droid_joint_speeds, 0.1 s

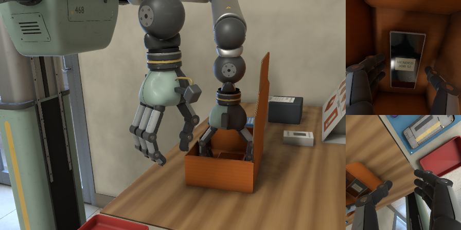R joints 114 47 -127 122 -66 4 -76, 441 -248 913, 0 0 -100, -54 -84 0, 48, tips 0 -34 145, 23 32 147, 0 32 147, -23 32 147. L joints 88 7 -115 86 -64 1 -9, 491 9 789, -3 0 -100, 100 4 -3, 90, tips 0 58 145, 23 -49 147, 0 -49 147, -23 -49 147. Torso joints 737. Base. Camera 662 -759 1135, -37 89 -28, 93 37 -5

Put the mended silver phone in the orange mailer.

[0.00, 0.00, 0.00, 0.00, 0.00, 0.00, 0.00, 0.62, 0.000, 0.000, 0.000, 0.000, 0.000, 0.000, 0.000, 0.000, 0.000, 0.000, 0.000, 0.000, 0.35, 0.13, 0.26, 0.32, -0.31, 0.22, 0.16, 0.31, 0.000, -0.026, 0.010, 0.000, 0.000, 0.000, 0.000, 0.000, 0.000, 0.000, 0.000, 0.000, 0.000, 0.000, 0.000, 0.00]
